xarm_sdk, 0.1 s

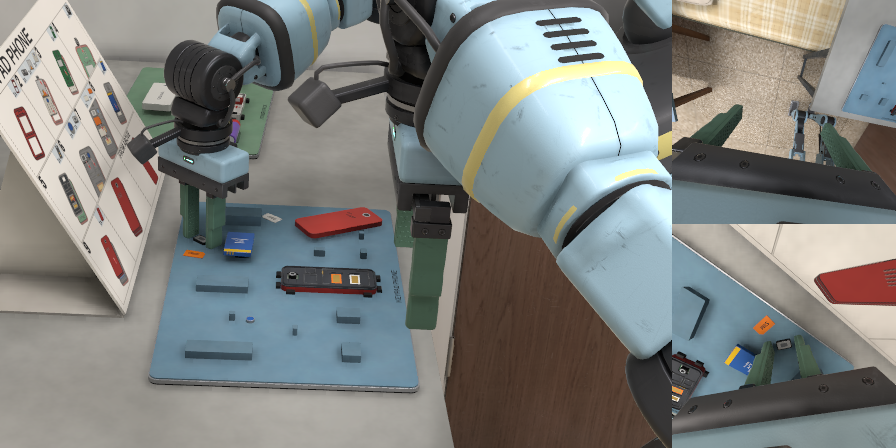R 580 -237 821, 0 -1 -100, 76 -65 1, 30. L 382 300 1076, 0 0 -100, 0 -100 0, 110. Base. Camera 479 1017 1467, -5 -89 -45, -100 2 6
right.set_servo_cartesian([580.4, -237.3, 820.6, 179.6, 0.5, 49.8])
right.set_gripper_position(229)
left.set_servo_cartesian([381.7, 300.4, 1075.9, 179.9, 0.0, -0.1])
left.set_gripper_position(850)
base.move(0.0, 0.0, 0.0)

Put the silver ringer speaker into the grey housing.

right.set_servo_cartesian([580.5, -237.4, 820.8, 180.0, 0.9, 49.8])
right.set_gripper_position(198)
base.move(-0.1, -0.1, 0.0)
